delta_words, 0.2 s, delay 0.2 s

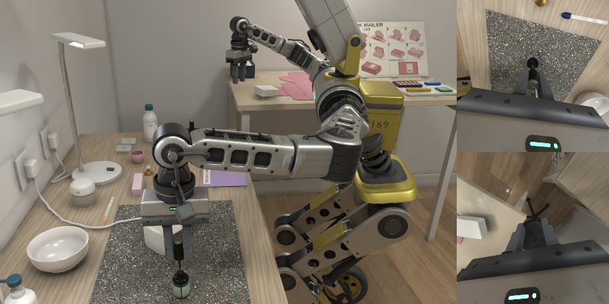R 42 395 1559, 0 100 0, -62 0 -78, 35. L -89 461 574, 0 100 -1, -100 0 -8, 18. Base. Camera 1314, 0 42 91, 100 0 0

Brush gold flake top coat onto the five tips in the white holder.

R right 0 tipaway 0 L down 4 close 18 B500500500
